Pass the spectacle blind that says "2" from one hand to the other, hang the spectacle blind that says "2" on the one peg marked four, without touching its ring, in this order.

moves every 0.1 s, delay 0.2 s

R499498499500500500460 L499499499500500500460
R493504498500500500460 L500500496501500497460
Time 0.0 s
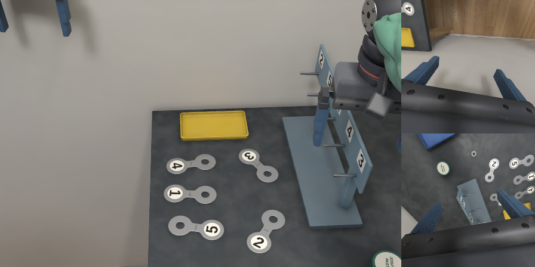C544 R555629379500600500401500512110e562595254 L421625449500600500401500512110e299590420

R483513497500499500460 L503502492501501493460
R473523496500498499475 L507506487502501488464
R467530496500497499500 L511509483502502484500
R465535495500497500500 L512511482503502483500
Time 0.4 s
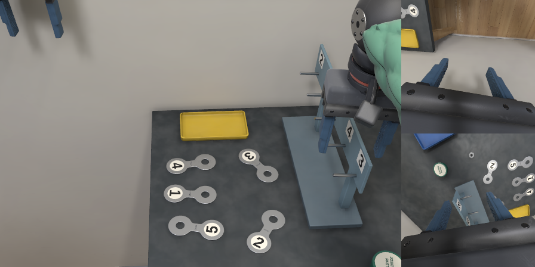C544 R551633379500600500401500511070e562596254 L422626447506600501401506512066e297591420

R466538495500497500500 L514511482503503482500
R469540496500496500500 L515512482503504482500e485527505
R471542497500496500500 L516513482503504482500
R474544497500496501500 L516514482504504482500
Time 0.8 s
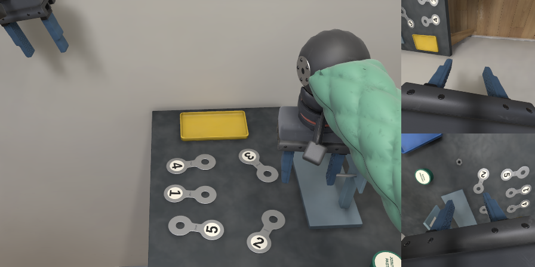C544 R537648377501600500400501507058e563600254 L428631440531595505406530517062e289601421

R477545498500496501500 L517514482504505482500
R481547499501495500500 L517514482504506482500
R486545500501495500500 L516513484503505484500
R490539500500496500500 L514511485502505486500
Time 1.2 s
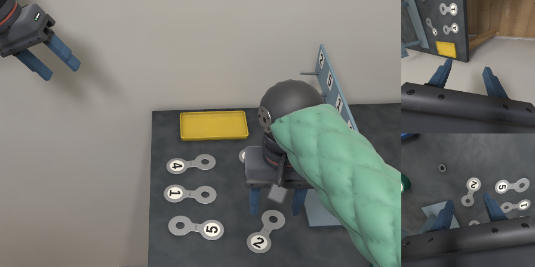C544 R527668377500600499400500501058e565604256 L436637433554584507418551525062e282612423

R494531500500497500500 L511508488502504489500e498525503
R496520500 L507505492502503492500e500517502
Le501506501
R499499499
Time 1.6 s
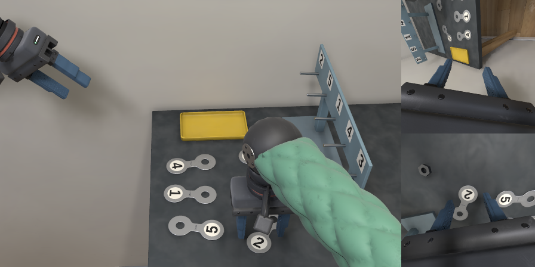C544 R524684377500600500400500495058e567610260 L441642428568573505430564532062e280624424

hold
hold
hold
hold
R499496498 L498498498
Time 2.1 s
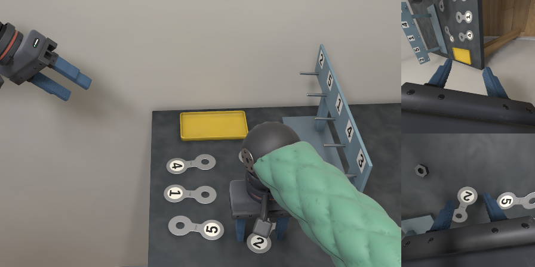C544 R524685377500600500400500495058e568610260 L442642427570571505431565533062e279625424

L498497498
hold
hold
R499500500
R500506500
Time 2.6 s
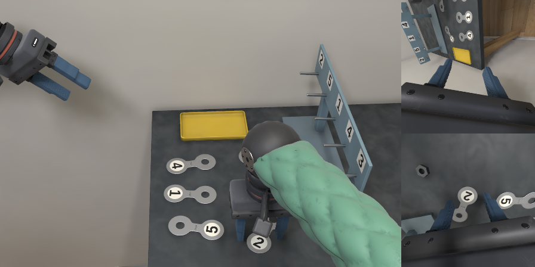C544 R523684377500600500400500495058e567610260 L441642427570571505431565533062e279624424

R501511501500499501500
R501512500
R500509499
R499506499
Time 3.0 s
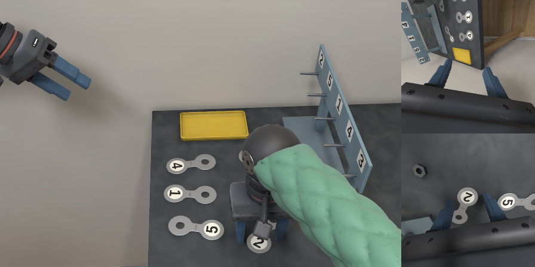C544 R524687378500600500400500494058e568611261 L442642427570571505431565533062e279624424

R499503499
R499502499
hold
R499500499
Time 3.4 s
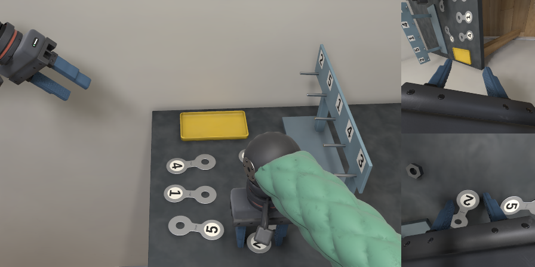C544 R524691378499600500400499494058e568612261 L442642427570571505431565533062e279624424

R499501499
hold
hold
R500501499500500500497
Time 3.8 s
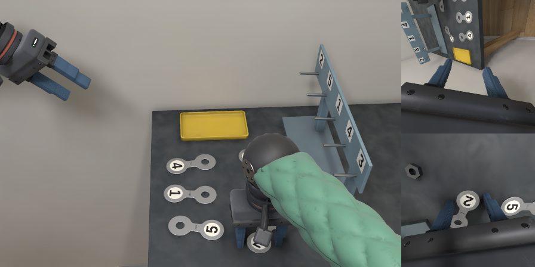C544 R524691378500600500400500494058e568612262 L441642427570571505431565533062e279624424

hold
R499500499500500500497
R499500499500500500497
hold
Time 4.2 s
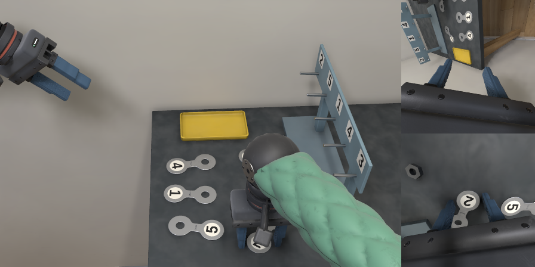C544 R524691378500600500400500494054e568612262 L442642427570571505431565533062e279625424

R499500499500500500497
hold
R499500499500500500497
hold
